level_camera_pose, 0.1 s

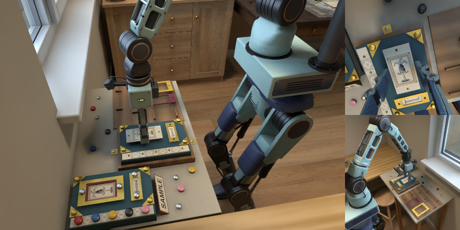R -91 568 597, 0 100 0, -17 0 99, 57. Base. Camera 632, 0 65 76, 100 0 0
R477642399500600500483500599057 B500500500

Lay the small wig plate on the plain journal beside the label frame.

R477644399500600500483500599053
